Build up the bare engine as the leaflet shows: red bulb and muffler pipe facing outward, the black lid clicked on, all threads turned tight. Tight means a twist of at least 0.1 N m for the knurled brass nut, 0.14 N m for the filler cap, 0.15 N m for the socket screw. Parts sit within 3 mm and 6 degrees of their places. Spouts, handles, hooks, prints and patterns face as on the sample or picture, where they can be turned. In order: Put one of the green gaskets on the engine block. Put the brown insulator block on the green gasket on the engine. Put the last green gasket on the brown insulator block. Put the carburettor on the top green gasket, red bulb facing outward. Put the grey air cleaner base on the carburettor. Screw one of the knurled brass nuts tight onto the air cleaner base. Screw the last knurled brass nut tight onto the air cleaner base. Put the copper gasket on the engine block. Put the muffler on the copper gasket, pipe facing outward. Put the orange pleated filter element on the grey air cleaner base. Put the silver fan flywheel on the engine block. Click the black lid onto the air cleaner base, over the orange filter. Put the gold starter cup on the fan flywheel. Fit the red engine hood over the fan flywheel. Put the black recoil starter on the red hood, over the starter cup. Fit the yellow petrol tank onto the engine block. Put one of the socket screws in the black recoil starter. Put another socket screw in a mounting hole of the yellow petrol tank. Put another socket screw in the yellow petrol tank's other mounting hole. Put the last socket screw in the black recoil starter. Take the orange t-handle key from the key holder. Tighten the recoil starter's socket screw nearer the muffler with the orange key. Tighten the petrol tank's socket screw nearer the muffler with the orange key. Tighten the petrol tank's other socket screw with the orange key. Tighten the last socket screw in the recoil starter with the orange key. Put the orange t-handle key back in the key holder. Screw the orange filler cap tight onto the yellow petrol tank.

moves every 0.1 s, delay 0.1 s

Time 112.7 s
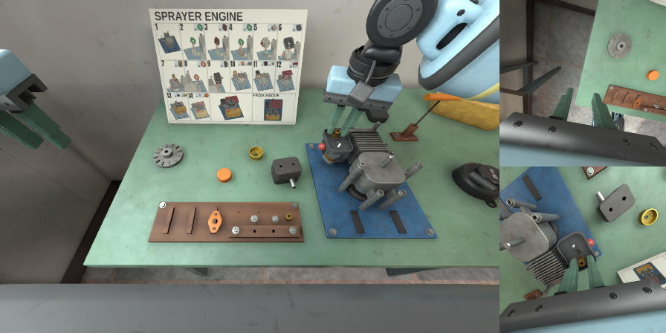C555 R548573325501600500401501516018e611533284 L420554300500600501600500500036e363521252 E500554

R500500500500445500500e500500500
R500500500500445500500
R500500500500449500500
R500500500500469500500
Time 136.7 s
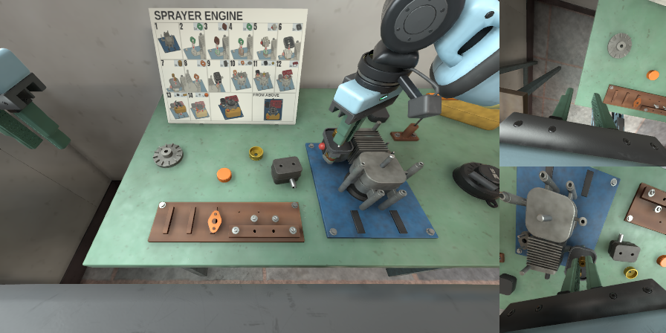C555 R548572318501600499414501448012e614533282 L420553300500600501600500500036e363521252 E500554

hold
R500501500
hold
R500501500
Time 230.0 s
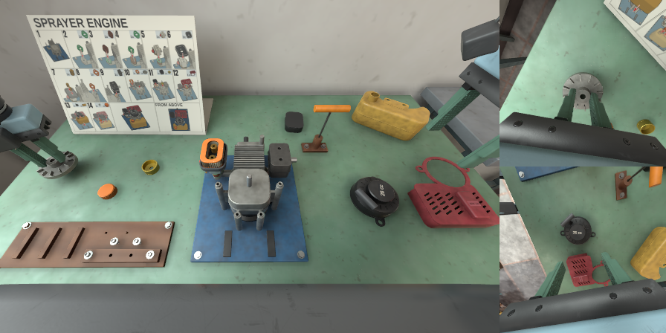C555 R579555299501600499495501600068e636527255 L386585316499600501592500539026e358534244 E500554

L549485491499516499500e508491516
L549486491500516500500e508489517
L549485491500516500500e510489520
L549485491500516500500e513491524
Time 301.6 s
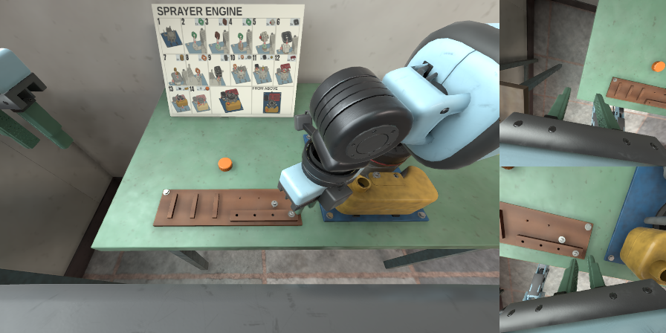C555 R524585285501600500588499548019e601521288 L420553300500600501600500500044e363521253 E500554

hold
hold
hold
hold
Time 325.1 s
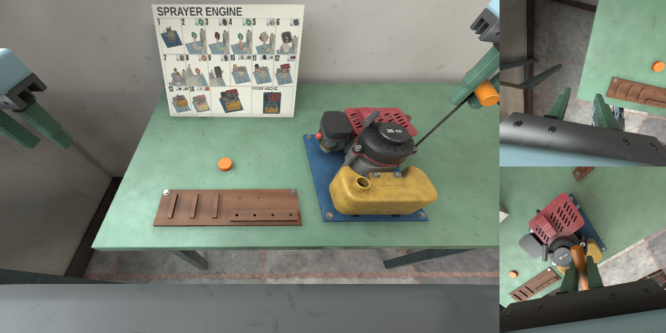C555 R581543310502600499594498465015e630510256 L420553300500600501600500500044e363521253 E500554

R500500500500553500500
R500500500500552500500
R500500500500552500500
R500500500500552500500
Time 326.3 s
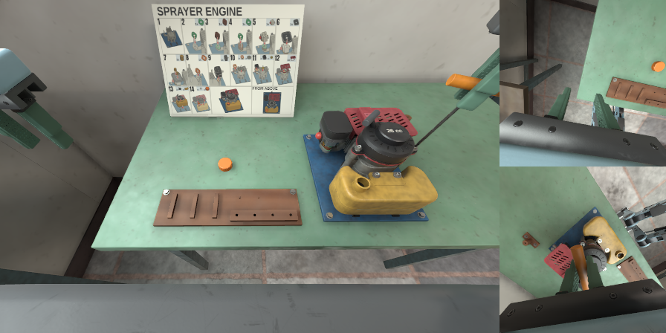C555 R581543310501600499458500409015e630509256 L420553300500600501600500500044e363521253 E500554

R500495500500469500500
R500498500500455500500
R500500500500449500500e500503502
R500500500500447500500
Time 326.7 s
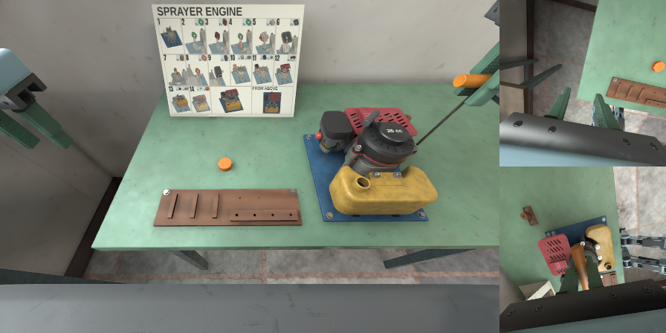C555 R581541311501600499509499400015e630511257 L420553300500600501600500500044e363521253 E500554

R500500499500446500500
R500501500500447500500e500503502
R500500500500447500500
R500499500500447500500
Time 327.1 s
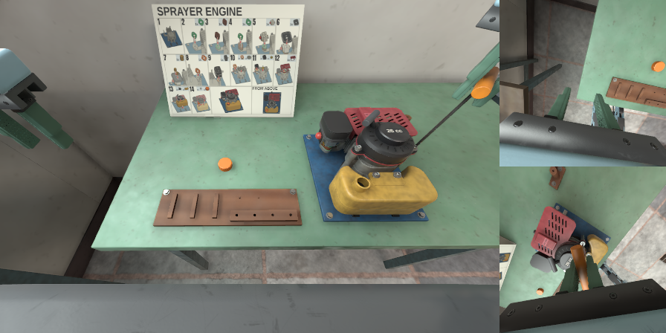C555 R581542310501600499578499438015e630512257 L420553300500600501600500500044e363521253 E500554

R500500500500447500500
R500500500500447500500e500502501
R500500500500446500500
R500500500500446500500
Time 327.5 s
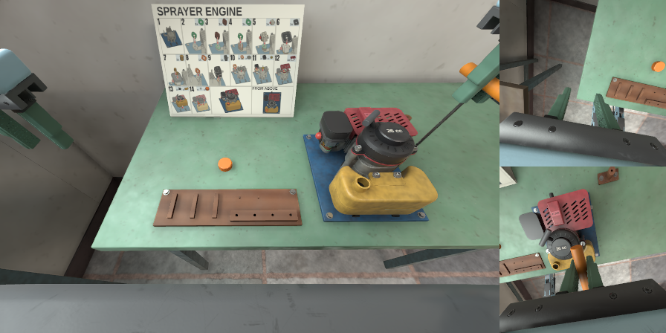C555 R581541310501600499599499513015e630514258 L420553300500600501600500500044e363521253 E500554

R500500500500447499500
R500500500500447499500e500503502
R500500500500447500500
R500500500500447500500
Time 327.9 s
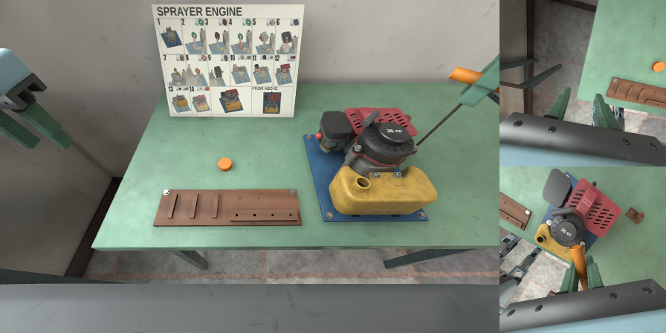C555 R581542310502600499559499581015e630516260 L420554301500600501600500500044e363522253 E500554

R500501500500447500500e500503501
R500500500500447500500
R500499500500446500500e500502501
R500500500500446500500e500496498
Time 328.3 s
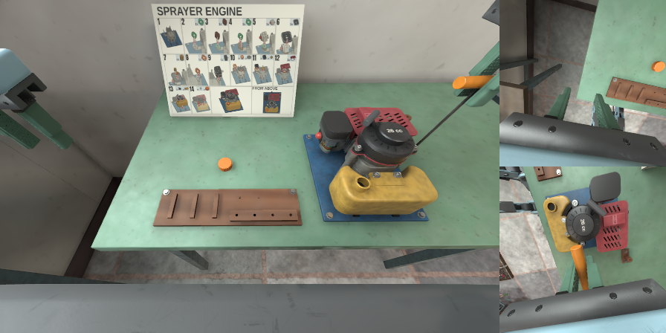C555 R581541310502600500483501599015e630518260 L420553300500600501600500500044e363521253 E500554

R500500500500447500500
R500500499500447500500
R500500500500447500500e500504502
R500500500500447500500e500495498
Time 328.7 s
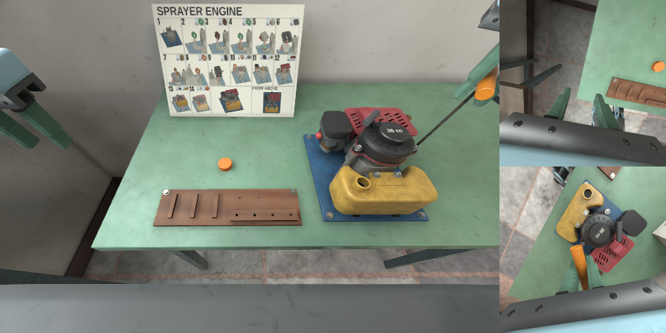C555 R581541310501600499417501556015e630518261 L420553300500600501600500500044e363521253 E500554

R500499500500446500500
R500500500500450500500e500500500
R500502501500469500500
R500502501
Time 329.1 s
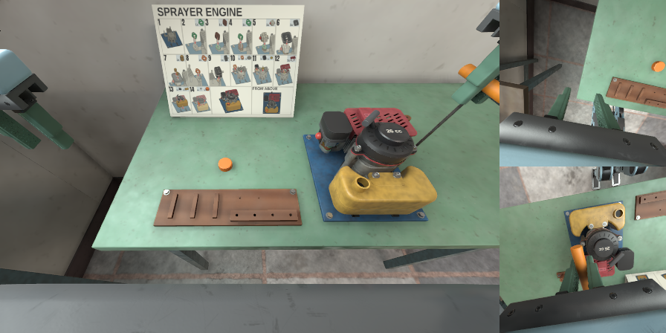C555 R581542311501600499401501485015e630518260 L420554301500600501600500500044e363522253 E500554

R499504500
R500504500500500500500
R500503500
hold
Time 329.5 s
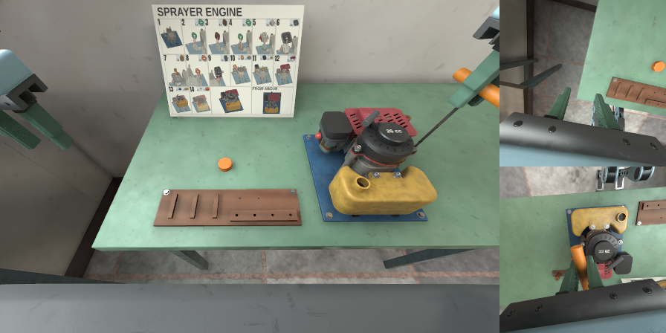C555 R581543311501600499402501481015e631518260 L420554301500600501600500500044e363522253 E500554

hold
R500501500500523500500
R500501500500546500500e500496498
R501501500500554501500
R501501500500554501500
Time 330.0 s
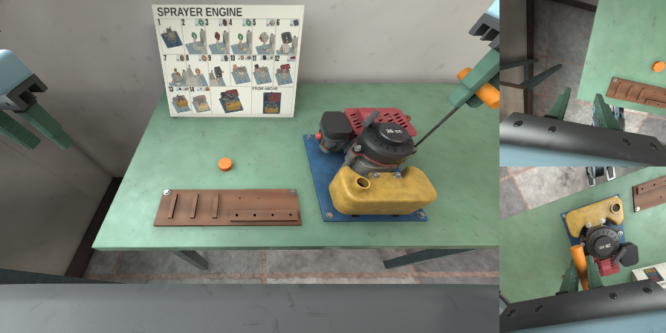C555 R581543311502600500401502514015e631518260 L420554301500600501600500500044e363522253 E500554

R500501500500554500500e500496498
R500501500500555500500
R500501500500555500500e500494497
R500501500500555500500
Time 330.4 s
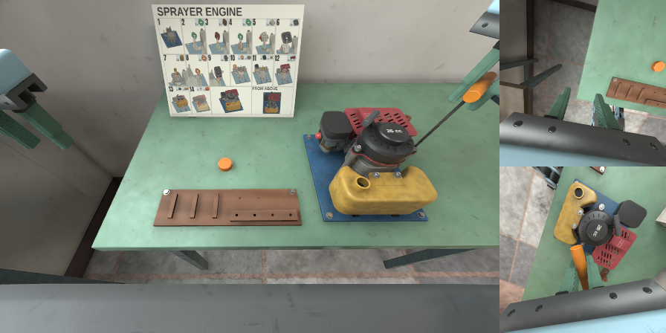C555 R581543311501600500443501582015e631516259 L420554300500600501600500500044e363521253 E500554

R500500500499555500500
R500500500499554500500e500495497
R500500500500554500500
R500500499500555500500
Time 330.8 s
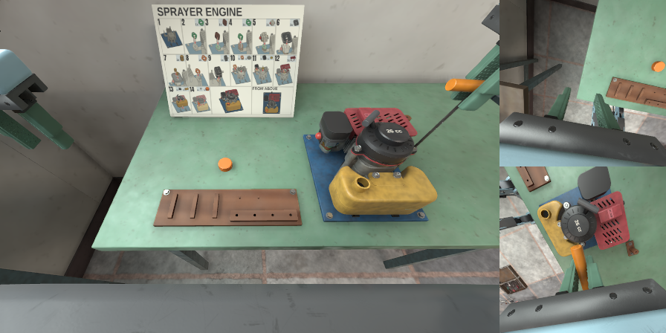C555 R581543311502600499522500598015e631514258 L420554300500600501600500500044e363521253 E500554

R500500500500555500500e500495497
R500500500500554500500
R500500500500554500500
R500500500500555500500e500495497
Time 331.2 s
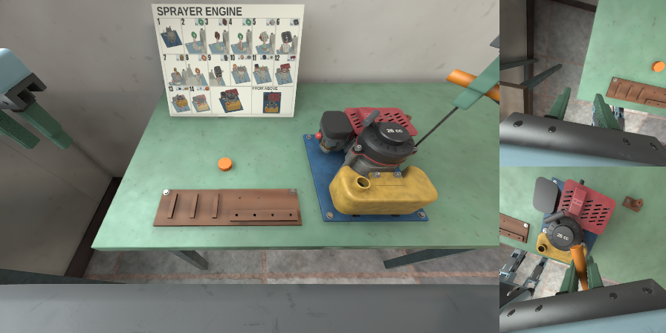C555 R581543310502600499586499550015e631512257 L420553300500600501600500500044e363521253 E500554

R500500500500555500500
R500500500500554500500e500494496
R500500500500554500500
R500500500500555500500
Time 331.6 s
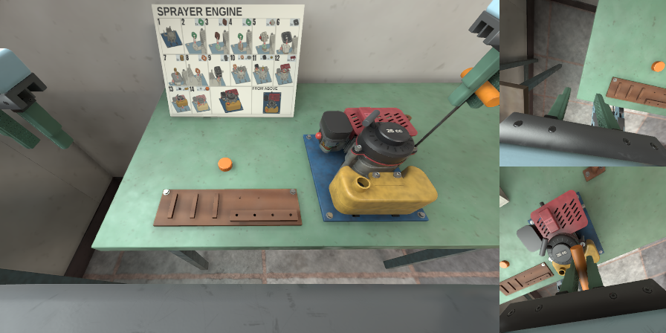C555 R581543310502600499596498471015e630510256 L420553300500600501600500500044e363521253 E500554

R500500500500555500500e499494497
R500500500500554500500e500499499
R500500500501554500500
R500500500500555500500
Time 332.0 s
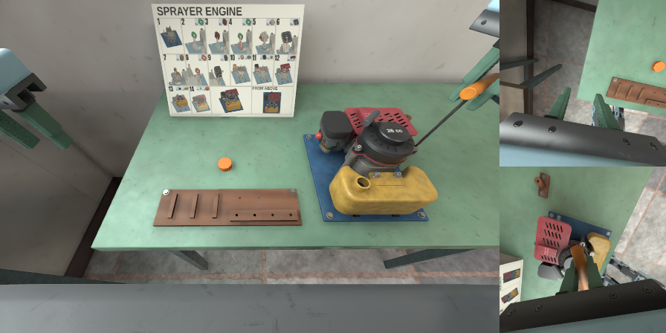C555 R581543310502600499544498410015e630508255 L420553300500600501600500500044e363521253 E500554

R500500500500555500500
R500500500500551500500
R500500500501532500500e500495497
hold
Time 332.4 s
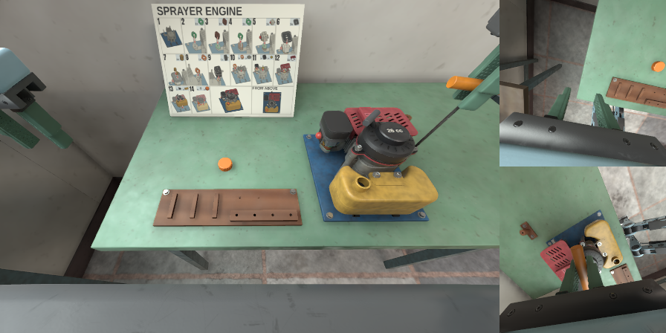C555 R581543310502600499465500406015e630508255 L420553300500600501600500500044e363521253 E500554

hold
R500500500500500500500
hold
R500499500500499500500
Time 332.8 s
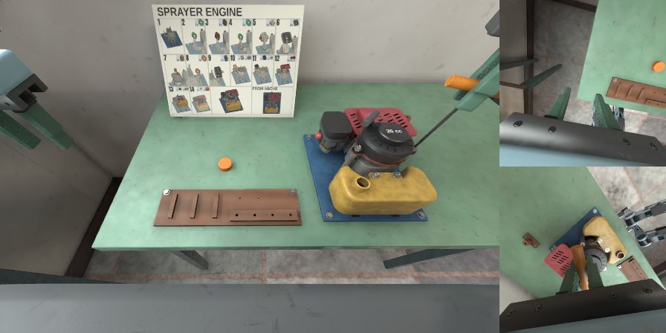C555 R581544310502600500456500410015e630507254 L420554301500600501600500500044e363522253 E500554

R500497500500494500500e500503502
R500494500500486500500
R500496500500470500500
R500498500500454500500
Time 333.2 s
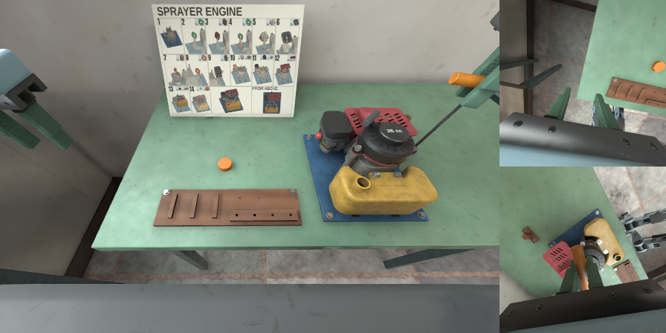C555 R581542310501600500471500404015e630508255 L420553300500600501600500500044e363521253 E500554

R500500500500448500500
R500500500500447500500
R500500500499447499500
R500500500500447499500
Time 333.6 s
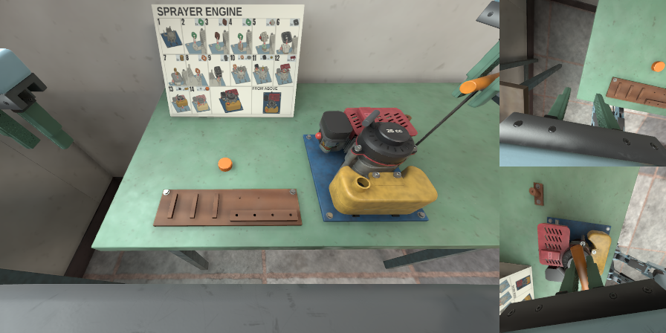C555 R581542310501600500547499412015e630511256 L420553300500600501600500500044e363521253 E500554

R500500500500447500500e501504501
R500500500500447500500
R500500500500447500500
R500501500499447500500e500503502
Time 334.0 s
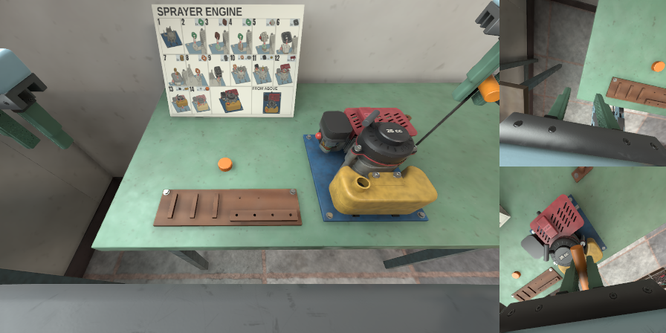C555 R581542311501600500596499472015e630513258 L420553300500600501600500500044e363521253 E500554

R500500500499447500500e500498499
R500499500500446500500
R500500500500446500500
R500501500500447500500e500504502
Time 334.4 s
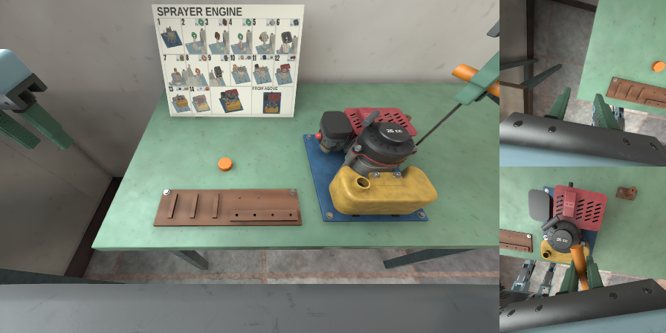C555 R581542310501600499586499550015e630514258 L420554300500600501600500500044e363522253 E500554

R500500500500447500500
R500499500500447500500
R500500500500447500500e500502501
R500500500500446500500
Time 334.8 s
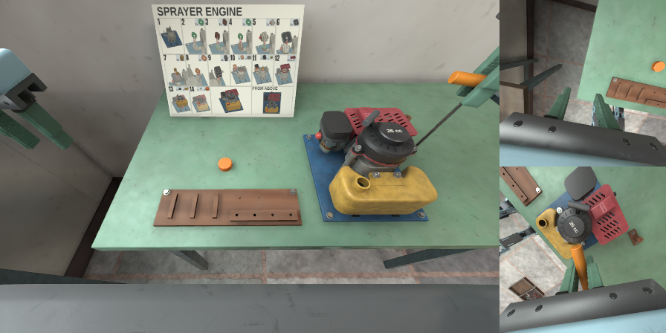C555 R581542310501600499524501597015e630516260 L420553300500600501600500500044e363521253 E500554

R500500500501446500500
R500500500500447500500
R500500500500447500500e500504502
R500500500500447500500e500500500
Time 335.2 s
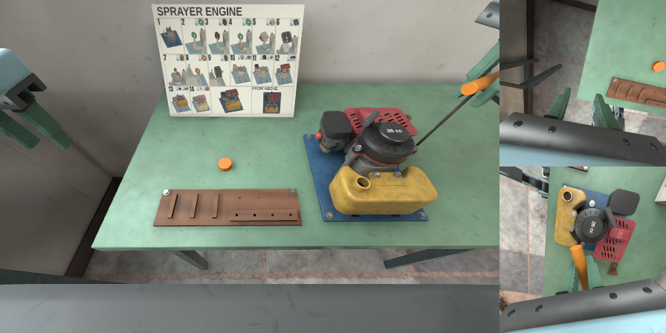C555 R581542310501600499446502584015e630518261 L420553300500600501600500500044e363521253 E500554

R500500500500447500500e500498499
R500500500500447500500
R500500500500446500500e500496498
R500500500500450500500
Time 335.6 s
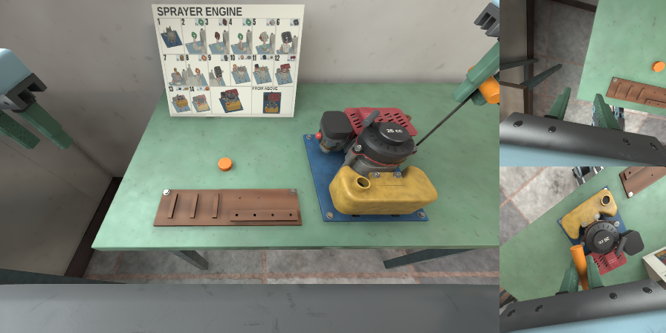C555 R581542310501600499402502520015e630518261 L420553300500600501600500500044e363521253 E500554

R500500500500469500500
R500502501500489500500
R500504501
R500505500
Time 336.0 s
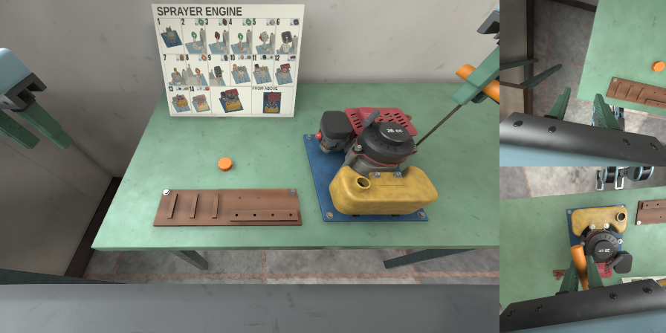C555 R581542311502600499402501482015e630518261 L420553300500600501600500500044e363521253 E500554

hold
R500501500
hold
hold
R500501500500523500500e501496497
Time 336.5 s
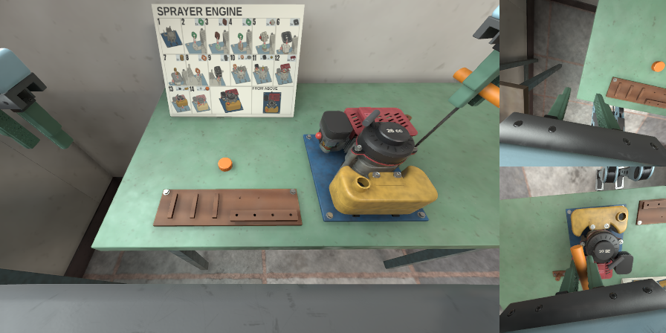C555 R581543311502600499402502482015e631518260 L420553300500600501600500500044e363521253 E500554

R500501500500545500500
R500501500500554500500
R500501500500552501500e500495497
R500500500500539501500
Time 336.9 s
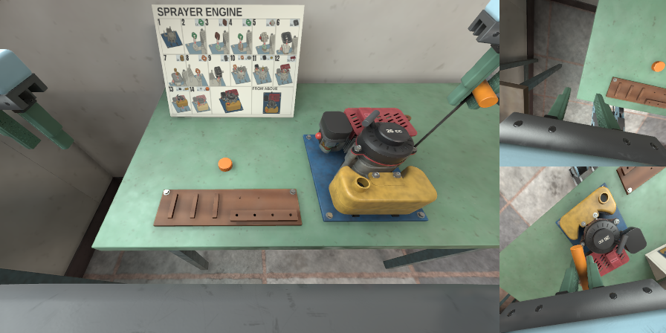C555 R581543311502600499410502544015e631517260 L420554301500600501600500500044e363521253 E500554

R500500500500526500500
R500500500500519500500
R500500500500518500500
R500500500500518500500
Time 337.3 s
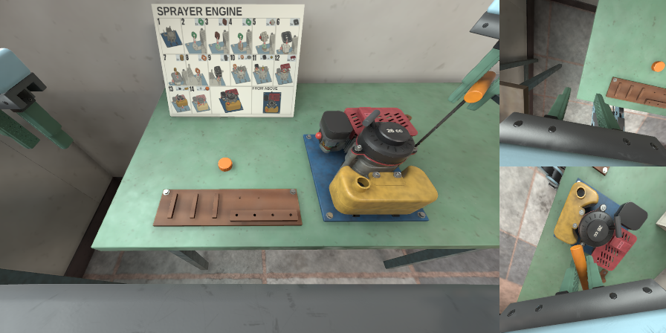C555 R581543311501600499435501576015e631516259 L420553300500600501600500500044e363521253 E500554

R500500499500520500500
R500500499500533500500
R500500500500547500500e500494497
R500500500499553500500
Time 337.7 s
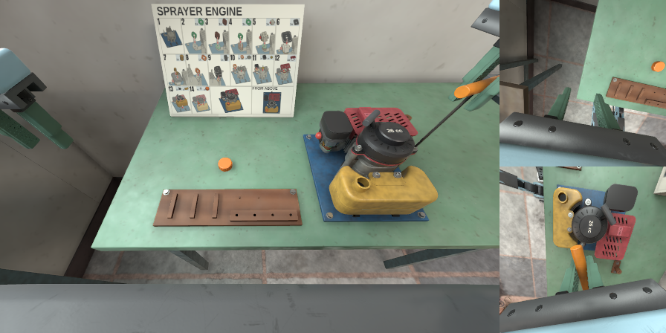C555 R581543310502600500472501596015e631516258 L420553300500600501600500500044e363521253 E500554

R500500500499554500500
R500500500500554500500e500495497
R500500500500554500500
R500500500500555500500
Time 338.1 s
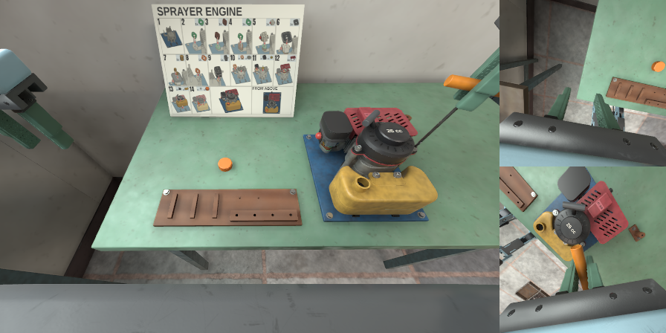C555 R581543311502600499551500586015e631513257 L420554300500600501600500500044e363521253 E500554

R500500500500555500500e500495497
R500500500500554500500
R500500500500554500500
R500500500500554500500e500494496
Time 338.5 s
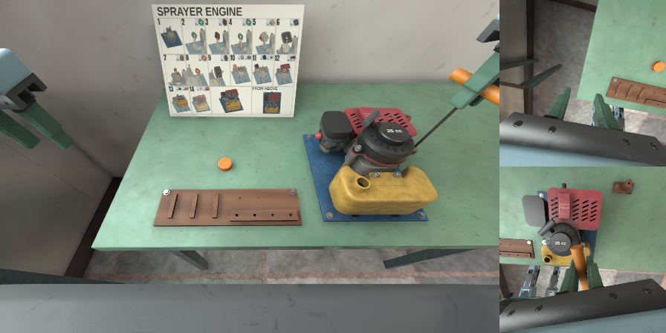C555 R581543311502600499598499522015e631511257 L420553300500600501600500500044e363521253 E500554

R500500500500555500500
R500500500500555500500
R500500500500554500500e499494497
R500500500500554500500
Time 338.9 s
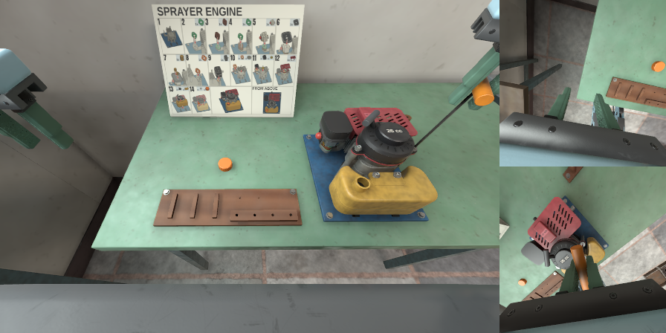C555 R581543310501600499582498443015e630509256 L420553300500600501600500500044e363521253 E500554

R500500500500555500500e501502500
R500500500500555500500
R500500500500554500500
R500500500500554500500
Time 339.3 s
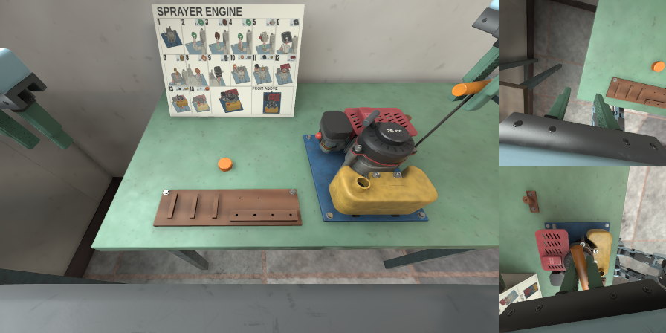C555 R581543310501600499524499403015e630509255 L420553300500600501600500500044e363521253 E500554

R500500500500551500500e499494497
R500500500500532500500
R500500500500511499500
R500500500500502499500
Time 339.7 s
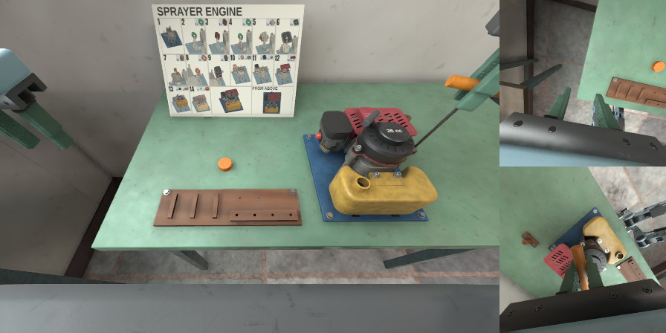C555 R581544310501600499457500410015e630507254 L420553300500600501600500500044e363521253 E500554

hold
hold
R500497500500494500500
R500494500500485500500e500505504
R500495500500469500500
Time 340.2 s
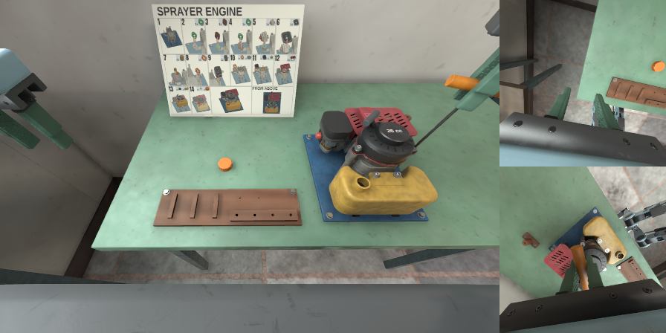C555 R581543310502600499459500409015e630507254 L420553300500600501600500500044e363521253 E500554

R500499500500455500500
R500500500500448500500
R500500500500447500500
R500500500500447500500e500503502
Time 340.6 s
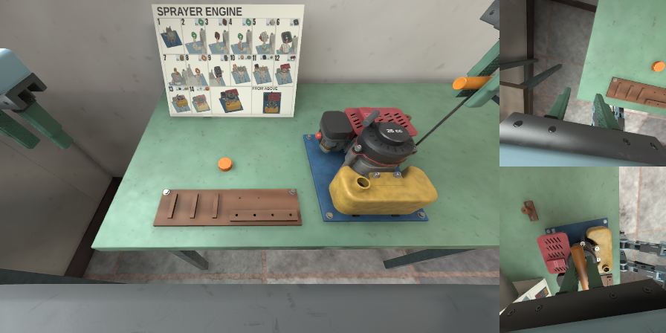C555 R581542310502600499508499400015e630510256 L420553300500600501600500500044e363521253 E500554

R500500500500447500500
R500500500500447500500
R500500500500447500500e500503502
R500500500500446500500
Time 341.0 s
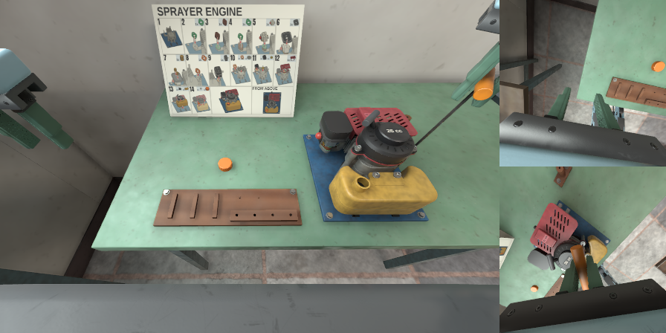C555 R581542311501600499584499445015e630513258 L420553300500600501600500500044e363521253 E500554

R500500500500446500500
R500500500500447499500e500502501
R500500500500447499500
R500499499500447500500e500502501
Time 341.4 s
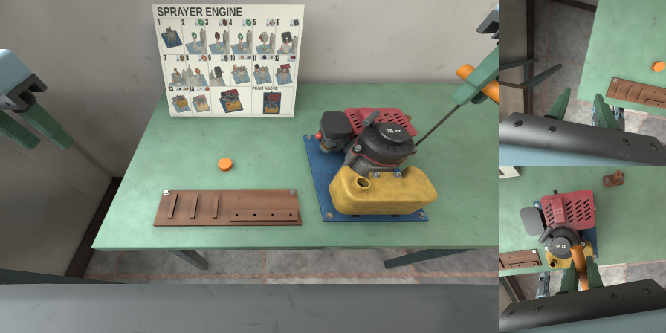C555 R581542311502600500597499522015e630514258 L420554300500600501600500500044e363522253 E500554

R500500500499447500500
R500500500499446500500e499501502
R500500500500446500500
R500500500500447500500
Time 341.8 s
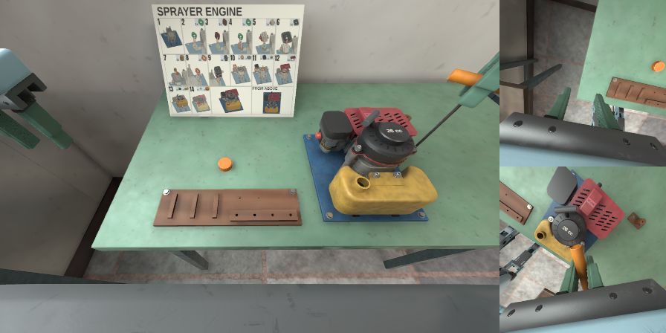C555 R581542310502600499551500586015e630515259 L420553300500600501600500500044e363521253 E500554

R500500500500447500500
R500500500500447500500e500502501
R500500500500447500500
R500500500500447500500
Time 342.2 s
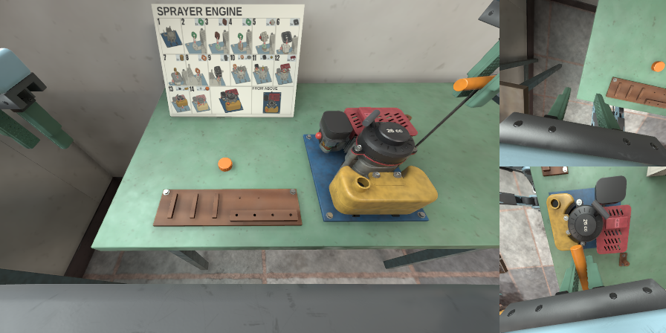C555 R581542310502600499474501596015e630517260 L420553300500600501600500500044e363521253 E500554

R500500500500447500500e499504503
R500500500500446500500e500498499
R500499500500446500500
R500500500500447500500e500496498
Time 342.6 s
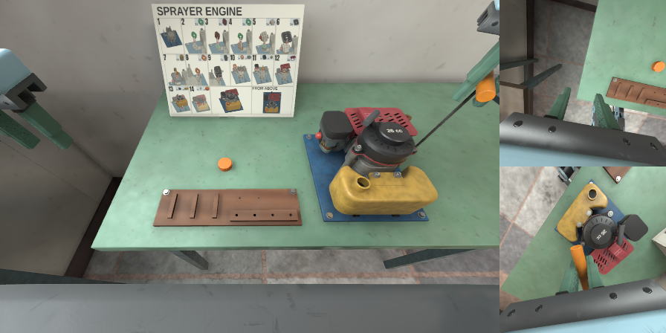C555 R581542310502600499412502548015e630518260 L420553300500600501600500500044e363521253 E500554

R500501500500451500500
R500500500500469501500
R500502500500489501500
R500504501500498500500
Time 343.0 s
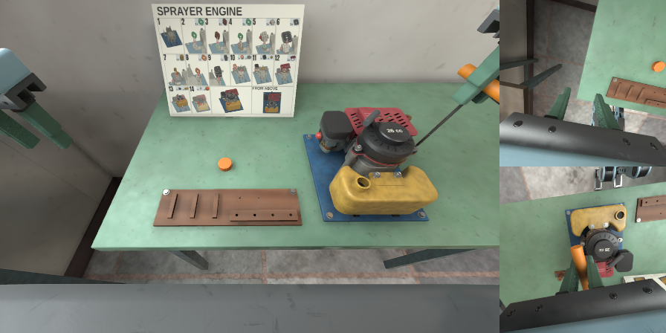C555 R581542310501600500401501484015e630518260 L420553300500600501600500500044e363521253 E500554

R499505500
R499503500
R500501500
hold
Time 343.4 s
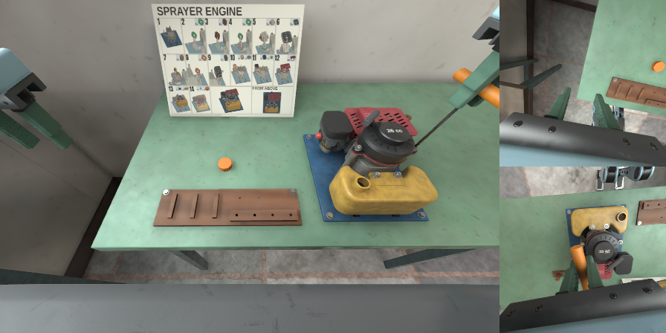C555 R581543311502600500402501482015e631518260 L420553300500600501600500500044e363521253 E500554

hold
R500501501500523500500e500495498
R500501501500546500500
R501501500500554500500
R501501500500554500500e501497497
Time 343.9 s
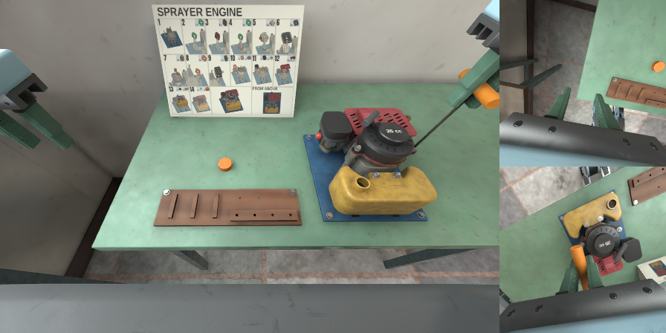C555 R581544311502600499403502525015e631517260 L420554301500600501600500500044e363521253 E500554

R500501500500554500500
R500500499500555500500e499494498
R500500499500555500500
R500500499500554500500
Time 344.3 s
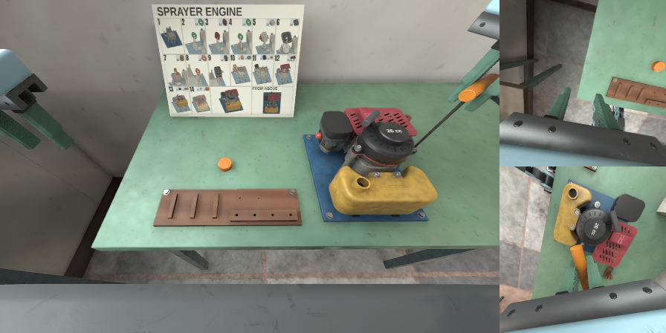C555 R581543311502600500453501588015e631515259 L420554300500600501600500500044e363521253 E500554

R500500500500554500500e500494497
R500500500500555500500
R500500500499555500500
R500500500499554501500e500495497
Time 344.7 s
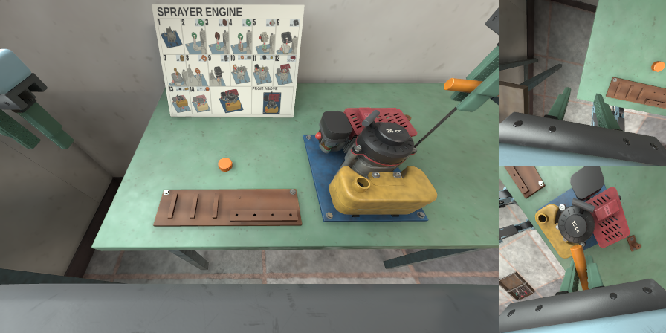C555 R581544311502600500533500595015e631514258 L420554301500600501600500500044e363522253 E500554

R500500500500554500500
R500500499500554500500
R500500500500555500500e500495497
R500500500500555500500
